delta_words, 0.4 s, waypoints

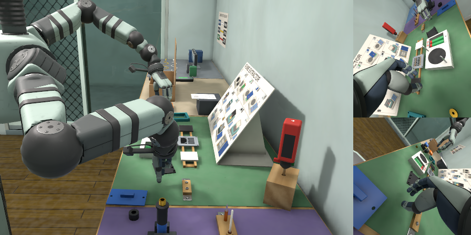R -33 452 715, -1 100 0, 0 0 100, 24, tips 13 21 104, 20 57 105, 5 58 105, -8 34 56. L -48 369 1114, 0 100 0, -68 0 74, 20, tips 12 -23 105, 20 -55 106, 5 -56 105, -9 -34 56. Base. Camera 495, 1 36 93, 100 -3 0

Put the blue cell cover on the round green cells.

R left 69 down 1 near 49 cw 2 open 1t500500500m500499500r500499500 L right 0 open 1t500500499i500500499m500500500r500500500 B500500500
